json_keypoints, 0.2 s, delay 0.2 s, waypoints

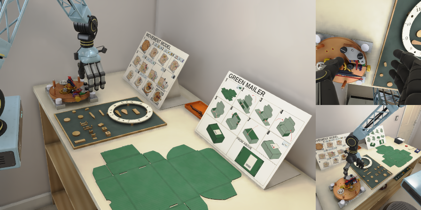R 468 486 119, 1 1 -100, 33 -94 -1, 124, tips 0 -76 176, 30 71 178, 0 71 178, -30 71 178. Base. Camera 290 -1027 804, 29 83 -47, 95 -31 5
{"arm": {"points": [467.4, 484.5, 238.7, 444.4, 553.8, 119.3, 492.0, 417.9, 118.1], "thumb": [0.0, -76.5, 176.3], "index": [30.3, 70.9, 177.9], "middle": [0.0, 70.8, 178.0], "ring": [-30.3, 70.9, 177.9]}, "base": [0.0, 0.0, 0.000]}

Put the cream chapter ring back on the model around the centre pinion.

{"arm": {"points": [480.9, 449.9, 239.0, 446.7, 499.7, 119.5, 516.1, 403.1, 118.6], "thumb": [0.0, -65.8, 175.4], "index": [30.3, 53.0, 178.0], "middle": [0.0, 54.0, 178.1], "ring": [-30.3, 53.4, 178.0]}, "base": [0.3, 0.2, 0.001]}
